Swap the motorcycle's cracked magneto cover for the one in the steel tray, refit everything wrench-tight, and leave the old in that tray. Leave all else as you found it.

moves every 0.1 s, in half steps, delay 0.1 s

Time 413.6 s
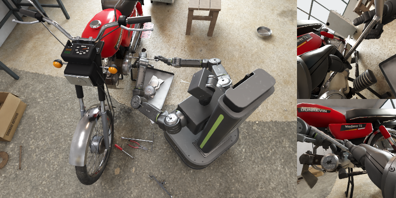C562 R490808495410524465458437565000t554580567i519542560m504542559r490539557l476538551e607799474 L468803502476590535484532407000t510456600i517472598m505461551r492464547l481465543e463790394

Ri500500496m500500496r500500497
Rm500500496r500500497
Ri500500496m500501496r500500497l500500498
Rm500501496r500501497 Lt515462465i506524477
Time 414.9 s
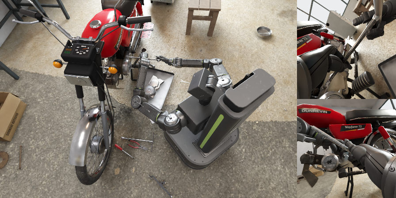C562 R492808495410525465457437565000t554581566i519539555m504541553r490539549l476538545e609799473 L470803501476590535484532407000t510456600i517472598m505461551r492464547l481465543e464791394

Ri500501496r500501497l500500499
Ri500501496m500501496r500501497 Lt515461464i506523478
Rr500501497l500500499
Ri501501496r500501497
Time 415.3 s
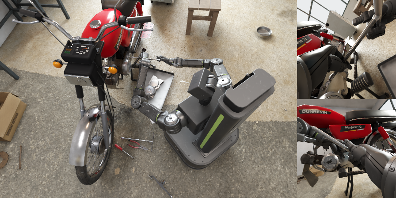C562 R493808495410524465458437565000t553581566i519537551m504541553r490538547l476538544e610799473 L471803501476590535484532407000t510456600i517473598m505461551r492464547l481465543e464791394

Ri501501496r500501497l499501499
R503498500r500501497 L503496500
R514504502i500502498l500501499 L514502499494500500500
R529514507503500500500r500502497 L527512502492500501500
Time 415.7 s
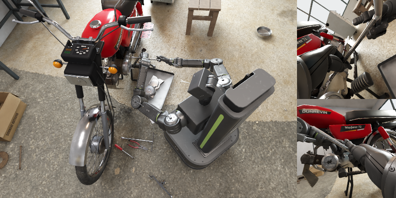C562 R493808495410524465458437565000t553581566i519537547m504540553r490537545l475538544e610799473 L471803501476590535484532407000t510456600i517473598m505461551r492464547l481465543e464791394

R530534521507500498500i500503499r500502497 L528534517486502501500
R524554537513500498500 L522554530483502501500
R516568549515500495500r500502497l500501499 L515568540479502503500t515461463i506522479
R512572553517500496500m500501496 L510572543479500503500
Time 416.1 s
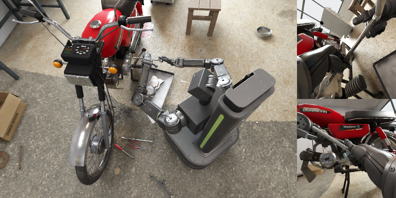C562 R497813498410526466457435563000t553581566i519538547m504540552r490536543l476538543e612798473 L475808504475592529484525405000t510456600i517473598m505461551r492464547l481465543e468791398

R509572553517500496500i500503500m500501496r499502497 L509572545479500503500
R505570552515500495500r499502497 L504570544482502503500t513462466i507527470
R491552540512500495500m500502496 L492552533483502504500i507527471e566464549
R479530527m500502496 L479530521487502502500t514462465i507526473e551460539
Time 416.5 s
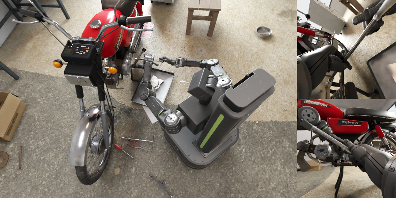C562 R499827508411532468455430556000t553582566i519538547m504539551r489536540l476538543e604800473 L476823512473595516483512402000t510456600i517473597m505462550r492464547l481465543e478788407

R478510513 L478508510e529466525
Rm500502496 Le512480513
Rm500502496 Lt514463466i507526472
Rm500502496
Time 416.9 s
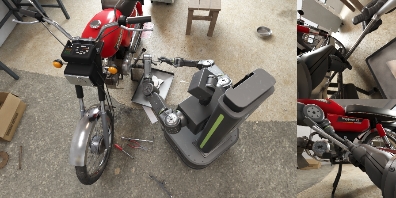C562 R496830510411533469455429554000t553582566i519538547m504538550r489536540l476538543e596801472 L473825514473595512483507402000t510455599i517473598m505462550r492464547l481465543e485783412

Rm500502496 L501496498500500500500
Rm500502496
Rm500502496
Lt514464469i507525473
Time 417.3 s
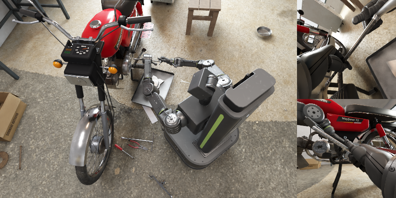C562 R496830511411533469455429554000t553582566i519538547m504538547r489536540l476538543e596801472 L473825514472595512483507402000t510454599i517474597m505462550r492464547l481465543e485782412

hold
hold
R491498498 L494496495
R486498498 L488498495t513465470i507526472
R482498500 L484498497
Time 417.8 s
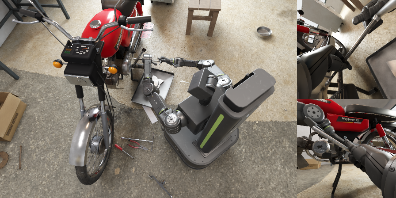C562 R495830510411533469455429554000t553581566i519539547m504537544r489536540l476538543e596801472 L473825514472595512483507402000t511454599i517474597m505462550r492464547l481465543e485782412

R486498501 L487498499
R490498502 L493496499
Li508527470
hold
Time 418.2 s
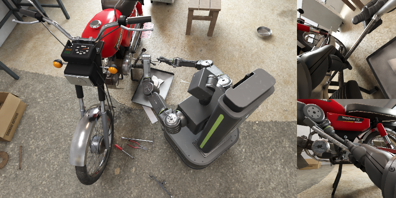C562 R493830511411533469455429554000t553581566i519539547m504537544r489536540l476538543e593801472 L470826514472595512483507402000t510454599i517474597m505462550r492464547l481465543e485782413

R498498499
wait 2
R497498500 L500496497e499492502
R496498499 L498496499e500488503
R494498500 L496496499t513463467i507526471e502488504
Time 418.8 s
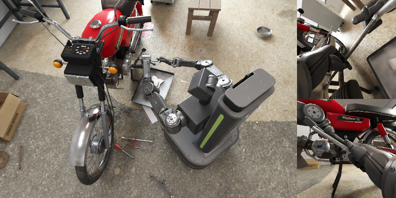C562 R493830511411533469455429554000t553581566i519538547m504537544r489536540l476538543e593801472 L470826514472595512483507402000t510455600i517474597m505462550r492464547l481465543e485781413

R494500500 Le503492505
R493498499 L496496499
R493498499 L496496499
hold
